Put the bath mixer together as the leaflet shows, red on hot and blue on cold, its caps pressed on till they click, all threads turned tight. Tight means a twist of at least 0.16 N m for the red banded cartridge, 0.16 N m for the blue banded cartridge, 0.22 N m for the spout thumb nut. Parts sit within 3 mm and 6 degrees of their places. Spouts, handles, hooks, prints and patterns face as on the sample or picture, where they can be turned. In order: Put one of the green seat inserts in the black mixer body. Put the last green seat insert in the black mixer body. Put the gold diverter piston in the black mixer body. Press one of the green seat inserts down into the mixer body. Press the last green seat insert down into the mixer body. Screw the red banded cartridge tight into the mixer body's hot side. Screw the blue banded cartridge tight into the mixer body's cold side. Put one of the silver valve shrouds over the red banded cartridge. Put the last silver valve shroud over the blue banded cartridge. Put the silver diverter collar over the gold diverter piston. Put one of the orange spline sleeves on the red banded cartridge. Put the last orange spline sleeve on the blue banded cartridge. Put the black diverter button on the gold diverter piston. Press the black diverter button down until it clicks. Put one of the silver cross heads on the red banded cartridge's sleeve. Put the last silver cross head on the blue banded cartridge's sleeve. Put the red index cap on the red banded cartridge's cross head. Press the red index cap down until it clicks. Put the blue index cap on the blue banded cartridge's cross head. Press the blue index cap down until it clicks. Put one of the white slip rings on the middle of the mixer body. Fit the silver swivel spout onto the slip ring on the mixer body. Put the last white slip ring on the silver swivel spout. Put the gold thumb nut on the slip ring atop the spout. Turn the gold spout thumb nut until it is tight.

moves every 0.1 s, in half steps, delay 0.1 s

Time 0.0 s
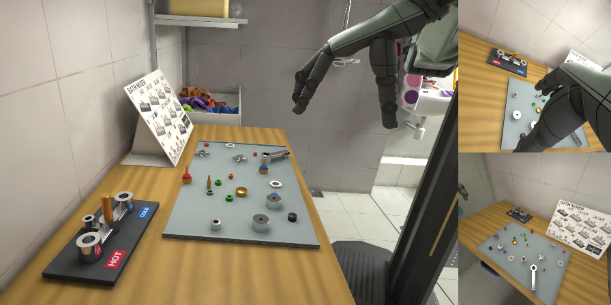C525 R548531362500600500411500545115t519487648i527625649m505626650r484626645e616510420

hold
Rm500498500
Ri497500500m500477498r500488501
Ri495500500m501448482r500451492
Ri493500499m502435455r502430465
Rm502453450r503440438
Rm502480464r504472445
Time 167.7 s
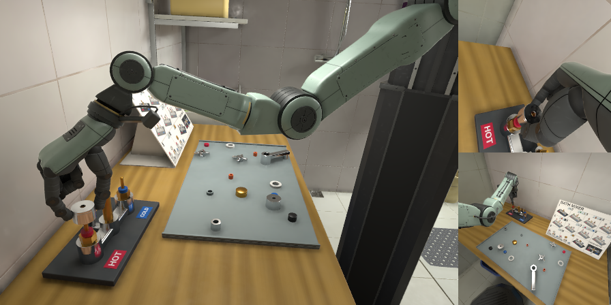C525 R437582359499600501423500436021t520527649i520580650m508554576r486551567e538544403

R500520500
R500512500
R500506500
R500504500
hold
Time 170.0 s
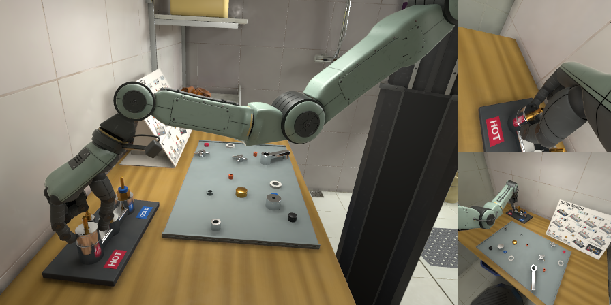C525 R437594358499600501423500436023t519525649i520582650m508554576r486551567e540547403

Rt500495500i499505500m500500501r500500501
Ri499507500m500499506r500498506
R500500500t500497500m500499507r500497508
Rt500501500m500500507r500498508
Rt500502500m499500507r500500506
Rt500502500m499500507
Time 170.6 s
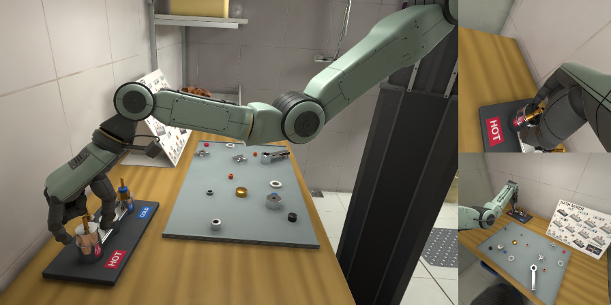C525 R437594358499600501423500436030t519521649i519589650m508553582r486548575e540547403

Ri500499500m500500503r500500503
Rm500500503
Ri500499500
hold
hold
R500472500t500497500i500503500
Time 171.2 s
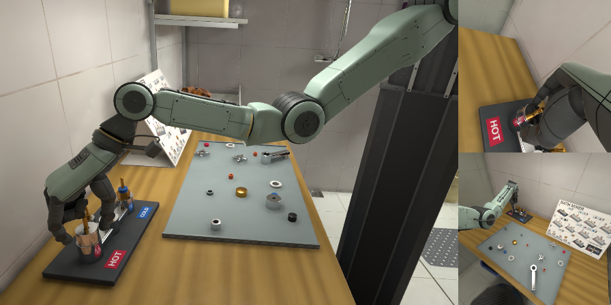C525 R437594358499600501423500436028t519523649i519589650m508552590r486548580e540547403

R504442502t500494500i500507500
R521426512t500492500i500508500
R542428524
R563452534500502498500t500497500
R578482543
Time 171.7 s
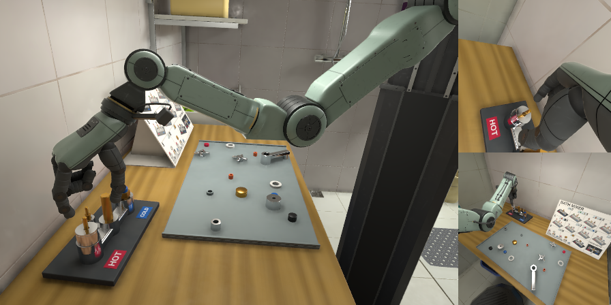C525 R443578362498600501423499436040t519516649i519597650m508552590r486548580e542549404

R589506548
R593514550
R595516551
R595516551500500496500
R597518551
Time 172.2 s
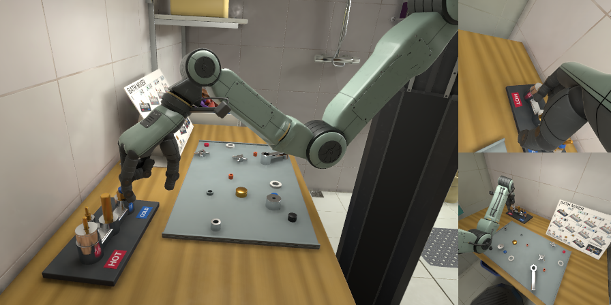C525 R465579374498600501422499437041t519515649i519597650m508552590r486548580e559565411

R595518551
R595516551502502496500
R595516551
R595516551
R595516551500500498500
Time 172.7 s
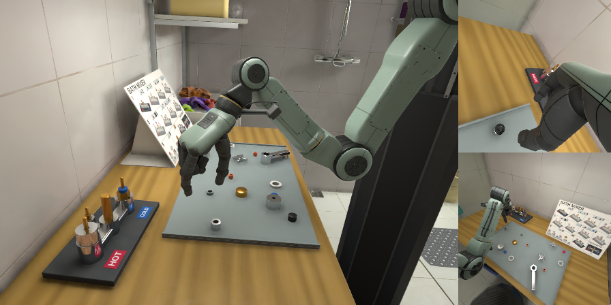C525 R494584389499600501421499438041t519515649i519597650m508552590r486548580e581577419

R595518551
R595518551
R595516553
R595516551500502496500
R591520548
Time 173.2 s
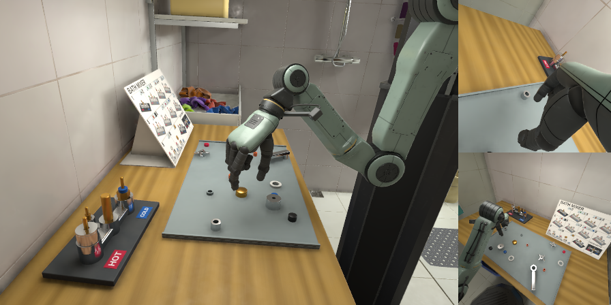C525 R519587404498600500421499439041t519515649i519597650m508552590r486548580e606583423

R580524543
R557528531
R534534517
R515526509
hold
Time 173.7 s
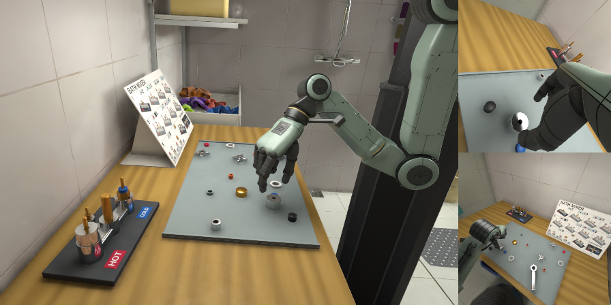C525 R535595412500600499421499439041t519515649i519597650m508552590r486548580e628583421

R500502500
hold
Rt500502500i500499500
R500514500t500505500i500496500
R500532500t500506500i500495500
R502544500i500495500
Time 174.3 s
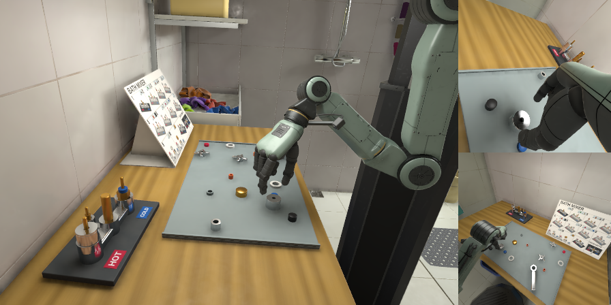C525 R535596412500600500421500439038t519517649i519596650m508552590r486548580e629582420

R502546500t500504500i500495500
R500538500t500503500i500494500
R500522500t500503500i500494500
R500508500t500504500i500494500
Rt500504500i500494500
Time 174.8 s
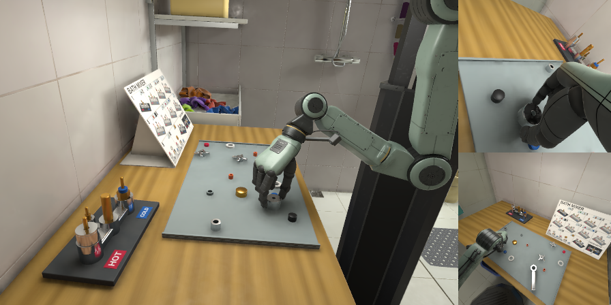C525 R536607412500600500421500439028t519523649i520588650m508552590r486548580e635582419

Rt500504500i500494500
Rt500504500i501493500
Rt500504500i500498500
Rt500503500i500495499m500500499
Rt501507499i501492498m500500497r500501497
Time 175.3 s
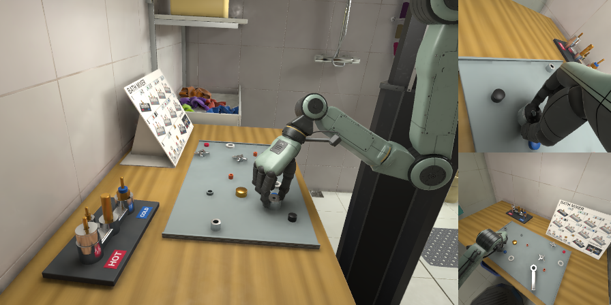C525 R536607412500600500421500439021t519527649i520582651m508552590r486548580e635582419

Rt501510498i502488497m500499496r500500496
Rm500500496
R498490498t501512497i502488497m500500496r500500497
R494474499m500500496r500500497
R474462496502502500500m500500496r500500497
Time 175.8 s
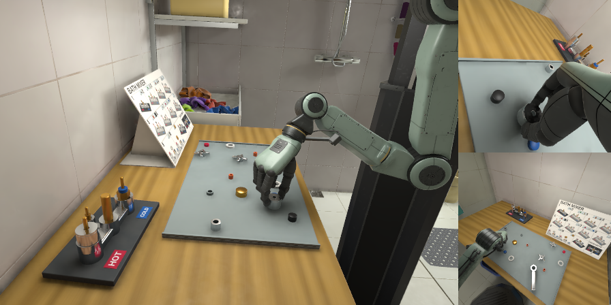C525 R535605412500600500421500439020t520528649i521581650m508552584r486549575e634582419

R447460491m500500496r500501497
R423464489500504498500m500500496r500501497
R404468487498506500500
R398470485t501511498m500501497r500501497
R400470485500504500500
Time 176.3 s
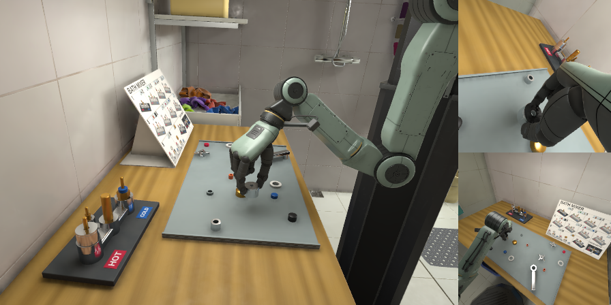C525 R519596410500600500419501442019t520528648i521581650m508552579r486549571e614583423

R400470483500506500500
R398470483500506502500m500501499r500501498
R398472485500504502500
R398472485500504502500
R400470485498506502500
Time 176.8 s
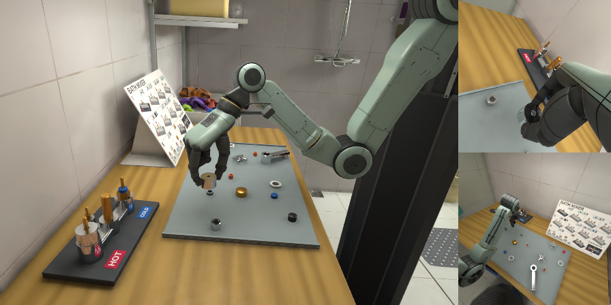C525 R489588405501600501416502445020t520528648i521581650m508554576r486551567e585578424

R400470485
R400472485500504504500
R398472485500506504500
R398472485500506502500
R400474485500504502500
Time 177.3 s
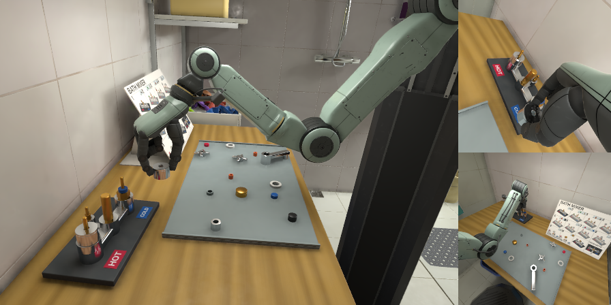C525 R461580401501600500414501449020t520528648i521581650m508554576r486551567e560567422

R410482486500504504500
R425492489500506504500
R451506493
R478518498
R494518501
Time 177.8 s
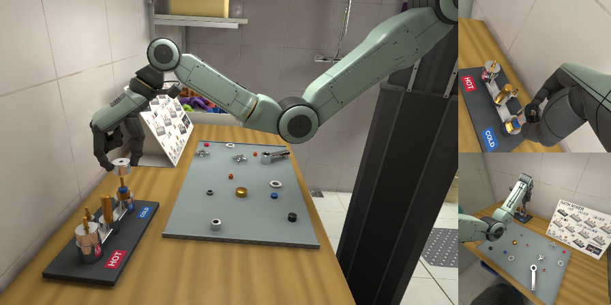C525 R441577397501600500412501452020t520528648i521581650m508554576r486551567e544553420

R500510502
hold
hold
R502512502500502504500
R502524502499502506500
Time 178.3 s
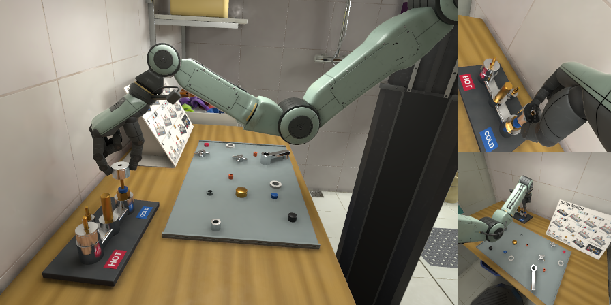C525 R440580397500600500412500453020t520528648i521581650m508554576r486551567e544554420

R502530500
R502528500
R500522500
R500512500
R500506500
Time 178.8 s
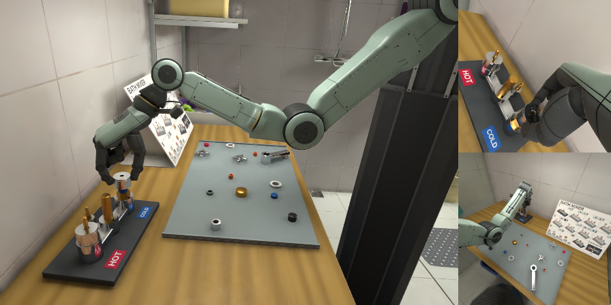C525 R441587398498600500412498453020t520528648i521581650m508554576r486551567e548557420

R502506500
hold
hold
hold
R500508500
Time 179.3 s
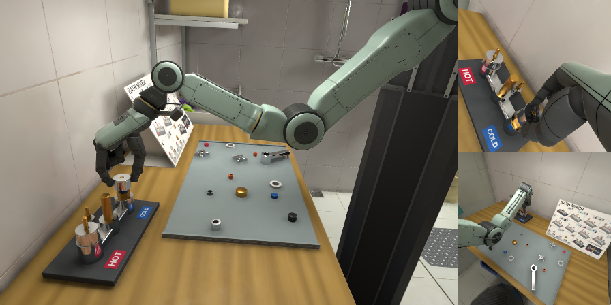C525 R441587398497600500412498453020t520528648i521581650m508554576r486551567e548557420

R500516500
R502520500
R502520500
R500520500
R502518500
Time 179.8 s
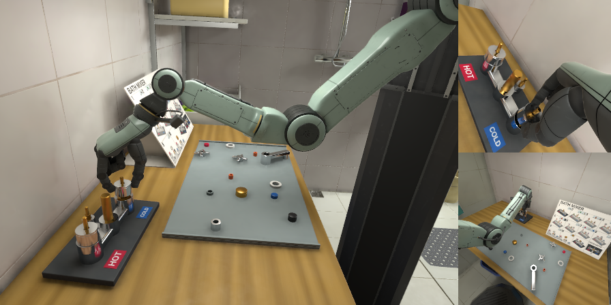C525 R441592398498600500412498453020t520528648i521581650m508554576r486551567e549558420

R502510500
hold
hold
Rt501505499i501494499
Rt500499500i500499500
R500500500i500501500
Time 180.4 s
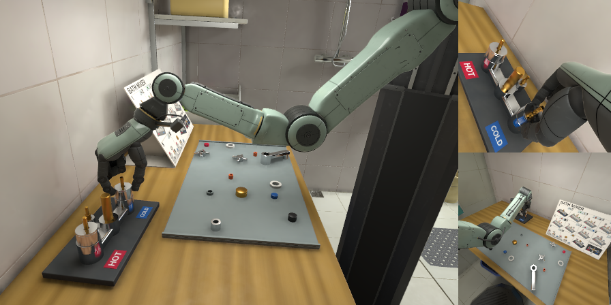C525 R441594398498600500412498453020t520528648i521581650m508554576r486551567e550559420

Rt500499500
Rt500499500i500501500
Rt500499500
Rt500495500i499505500m500500501r500500501
Ri499506499m500499506r500498506
Rt500497500m500498509r500499506
Rt500501500i500502500m500498509r500499506
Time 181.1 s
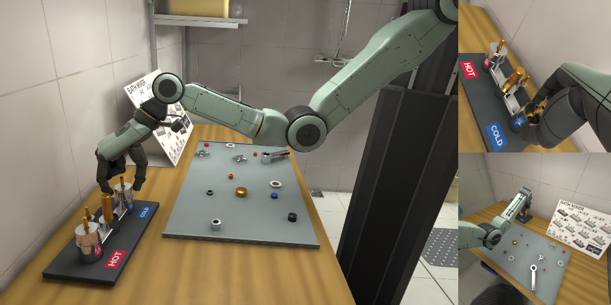C525 R441594398498600500412498453028t519523648i520587650m508554578r486551569e550559420

Rm500500507r500499506
Rr500499506
hold
Rm500500502
hold
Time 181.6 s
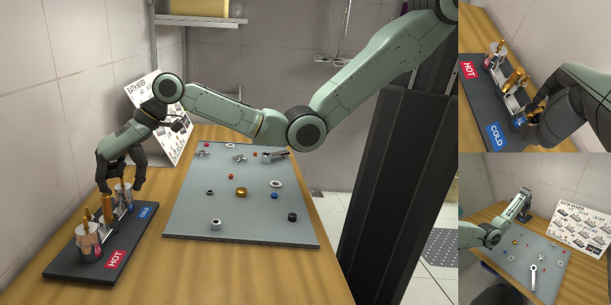C525 R441594398497600500412498453028t520524648i520589650m508552589r486549579e550559420

hold
R504472500t500499500
R514448497
R545448492
R581468484500500498500
R601492481
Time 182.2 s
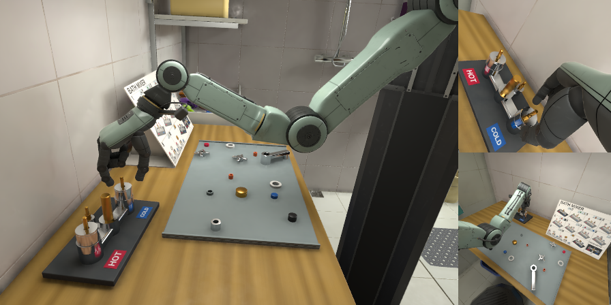C525 R445586397497600500412497453029t519523648i520589650m508552590r486549579e551560420

R606510478502500496500
R607520480
R605520480500502496500
R607522480
R604522478500500496500
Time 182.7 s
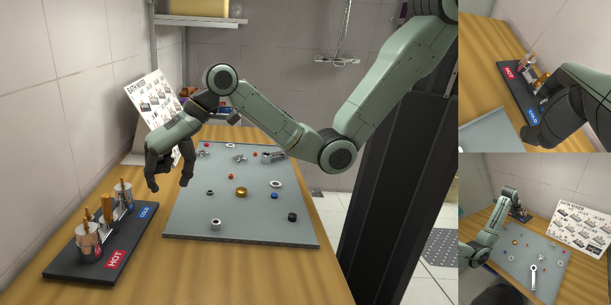C525 R473587392498600500411498454029t519523648i520589650m508552590r486549579e573574418

R599524481
R583528484500500496500
R555534489
R529534493
R512522497
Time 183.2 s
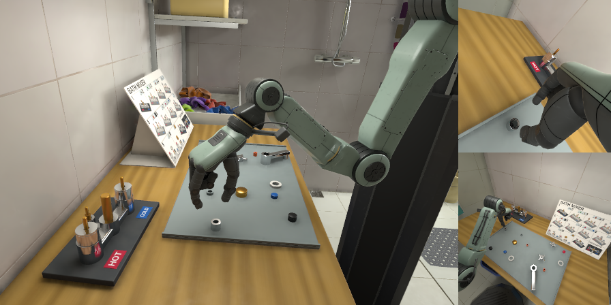C525 R496594387499600500411499455029t519523648i520589650m508552590r486549579e594581419

hold
hold
hold
R500518500t500503500i500496500
R500538500t500505500i500494500
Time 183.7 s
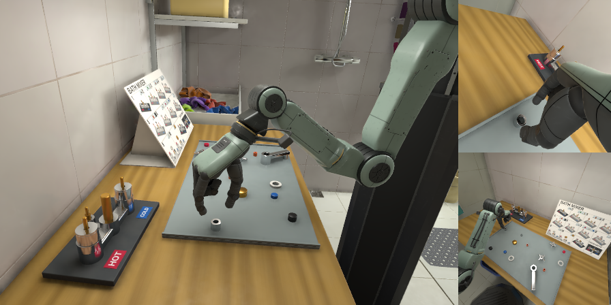C525 R498597387500600500411500455029t519523648i520589650m508552590r486549579e596581419

R500548500
R500546500500502500500t500504500i500494500
R500532500t500503500i501494500
R502516500t500503500i501494500
R500506500t500503500i501494500
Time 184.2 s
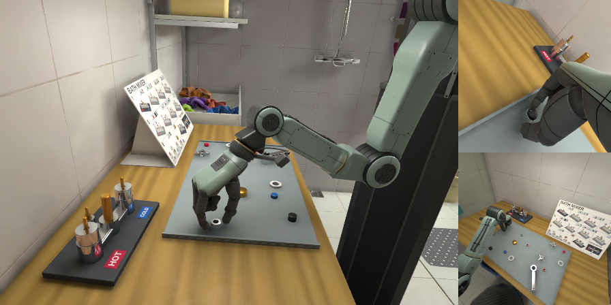C525 R498607387500600500411500455018t520529648i521580650m508552590r486549579e601582420

R500502500t500504500i500494500
Rt500504500i500494500
Rt499504500i500494500
Rt499504500i500498500
Rt500503499i501496498m500500499
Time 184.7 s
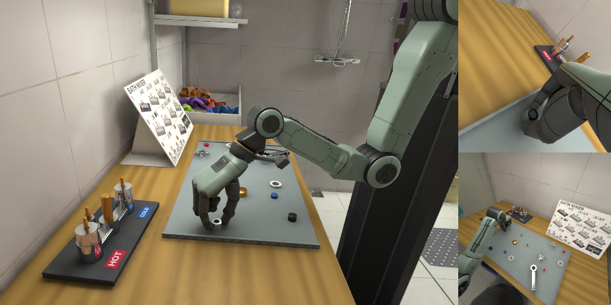C525 R498608387500600500411500455011t520533649i521573651m508552590r486549579e601582420

Rt501507498i501492497m500500497r500500498
Rt502509497i502489496m500499496r500500496
R500496500t502510498m500500496
R498484498m500500496r500500497
R490468499m500500496r500500497
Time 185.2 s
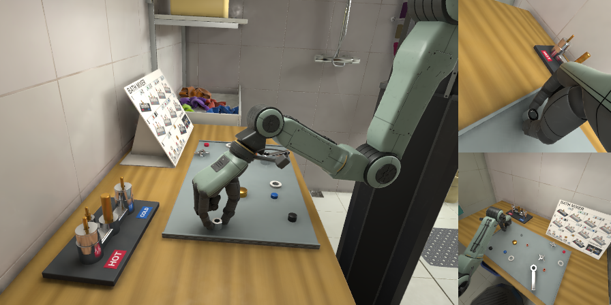C525 R498607387500600500411500455009t520533648i522572650m508552585r486549576e601582420

R468456497500496500500t501510498i501491498m500500496r500500497
R443452493502492500500m500500496r500501497
R421452491502490498500m500500496r500501497
R407452491500490498500
R403452491500492500500m500501497r500501497
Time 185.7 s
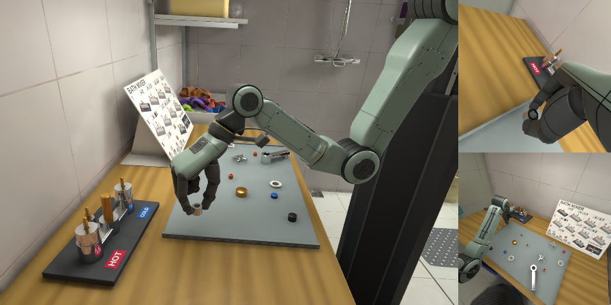C525 R486597385501600501413501451009t520534648i521572650m508552580r486550571e585578418

R403452491500492502500
R403452489498492502500
R403454489498492502500m500501498r500501498
R403454489500492502500
R403454491500492502500
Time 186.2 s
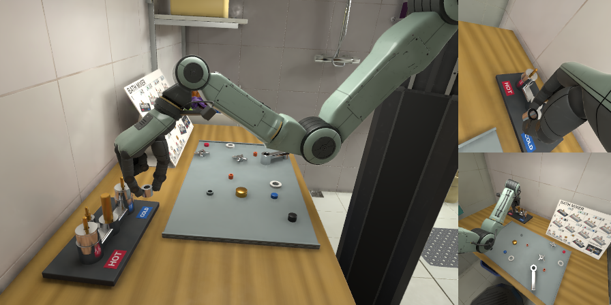C525 R457582382501600500418501443010t520534648i521572650m508554576r486551568e557564415

R405456491498492502500
R409462490498492502500
R423488493500492502500
R437520494500494504500
R449542495500494504500
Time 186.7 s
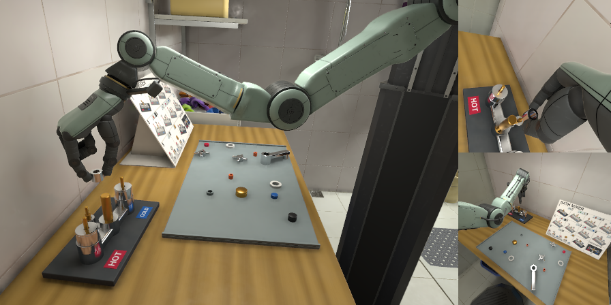C525 R433575380502600500423502437010t520534648i521572650m508554575r486552567e535543413

R468554497500494502500
R488564499498494502500
R498554498498494502500
R502538500
R502516500
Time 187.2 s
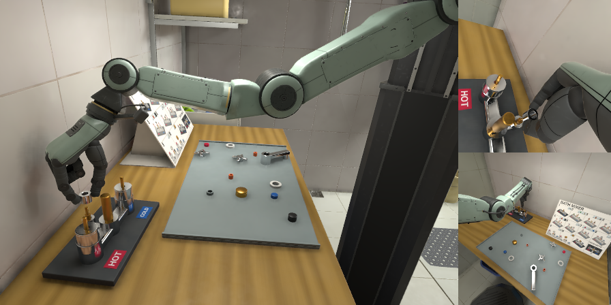C525 R427588379501600500426501432010t520534648i521572650m508554575r486552567e530536413

R502508500500500502500
hold
hold
R500510498498500500500
R498522496496500502500
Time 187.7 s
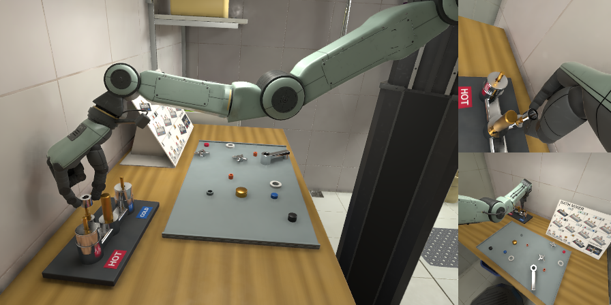C525 R427590379500600500427500432010t520534648i521572650m508554575r486552567e531537413

R498526498
R500524498498500500500
R500518500
R500512500
R500506500
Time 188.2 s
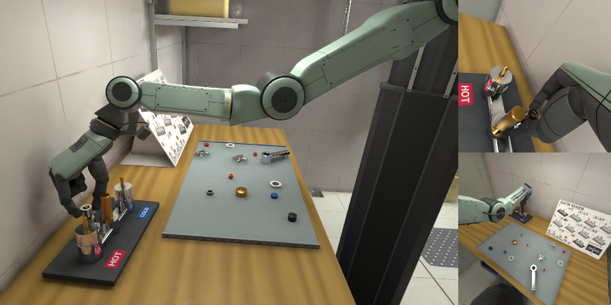C525 R426596379500600498427498432010t520534648i521572650m508554575r486552567e531537414

R500504500
Rt502510498
hold
hold
R500506500
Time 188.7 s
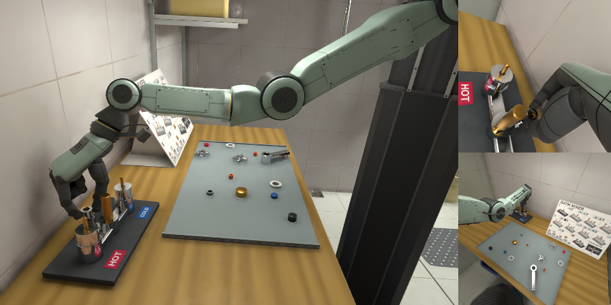C525 R426597379500600498427498432010t520534649i521572650m508554575r486552567e531537414

R500512500
hold
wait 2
Rt501505499i501495499
R502500500t499500500i500500501
Rt500499500i500501500
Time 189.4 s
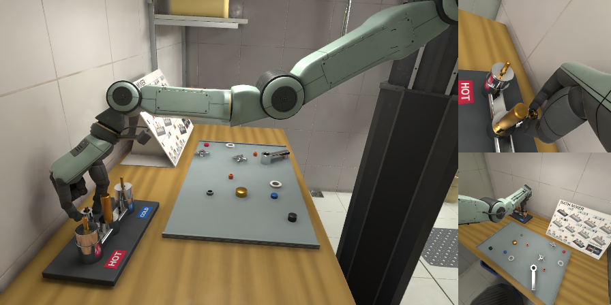C525 R426598379499600498427498432010t520534649i521572650m508554575r486552567e531537414

R500498500t500499500
R500482500t500499500i500500499
R500466500t500499500i499501500
R500458500t500495500i499505500m500500501r500500501
R500458500i499507500m500500502r500498506
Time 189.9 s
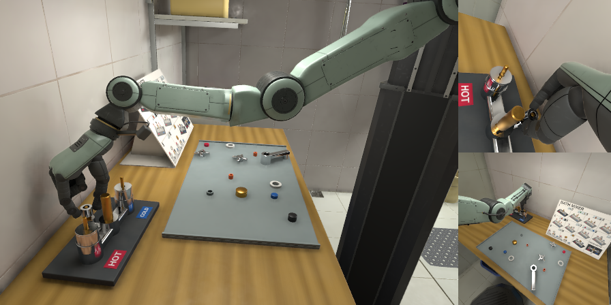C525 R426595379499600498427498432013t520532649i521574651m508554575r486552567e531537414

R500458498t500498500m500498509r501497508
R500462498t500501500m500499506r501497508
R500476500t500503500m500499508r500499506
Rm500500506r500500504
Rt499502500m499500506r500500503
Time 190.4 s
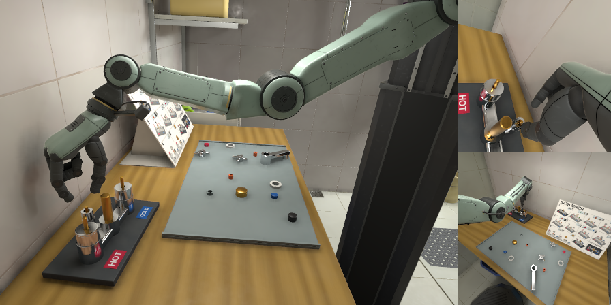C525 R426585379499600498427498432019t520529649i520581651m508553582r487548576e531537414

Rm499500503r500500502
Rm500500502
Rt500496501i500506501
Rt500482503i499520502
Rt500467501i499534500
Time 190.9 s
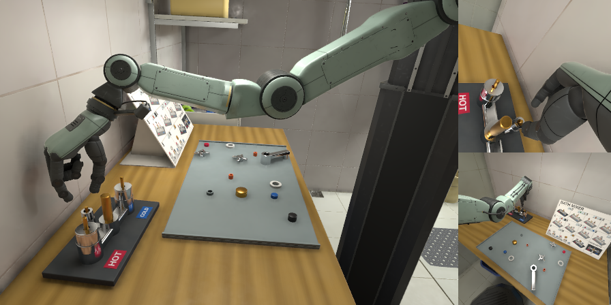C525 R426585379500600498427498432020t519529649i520585651m508552589r487548580e531536414

Rt500462498i500535497
Rt500472496i500523496
hold
hold
hold
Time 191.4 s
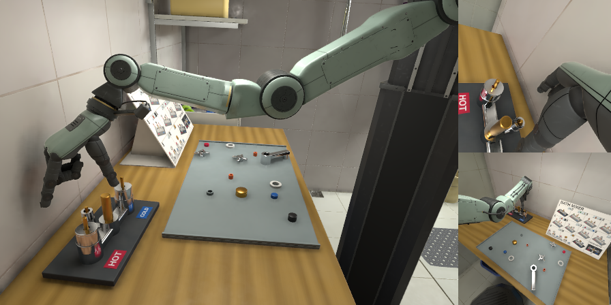C525 R426585379500600498427498432082t519487648i519624649m508552589r487548580e531536414

R500472500t500501500i500494501
R504444502t500505501i500491501
R517430514500502500500t500508501i500489501
R535436529500504500500t500510501i500490500
R550462545502506500500t500511500i500490500
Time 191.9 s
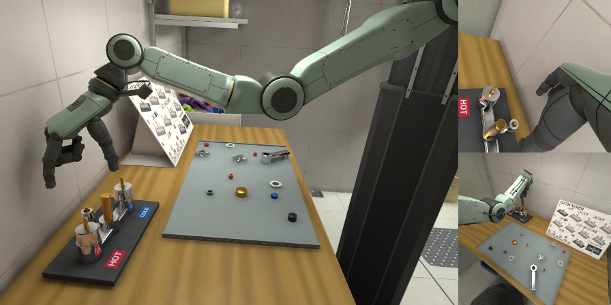C525 R429573381499600498426498433070t519493649i519613650m508552589r487548580e531537414

R566496558502508498500t500511500i500489499
R574518563500508496500t500511500i500489493
R577528567500506498500t500509499i501489488
R577530567502506498500t500510493i502490484
R577532569502508496500t501511485i502491488
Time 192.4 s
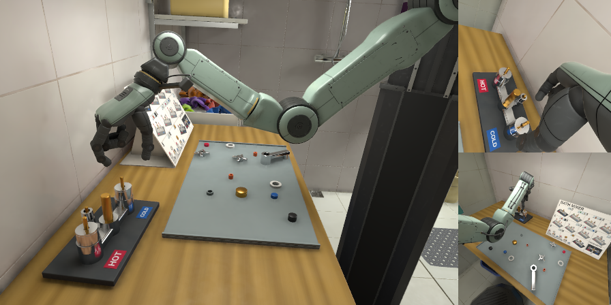C525 R445573395498600498422498438046t519509649i520596643m508552589r487548580e544554421

R577532567502508496500t502511482i501497493
R577532567502506498500t502508487i501497498
R577532567500506498500i500497499
R577532567500506498500t500503498
R577532567502508498500t500502499
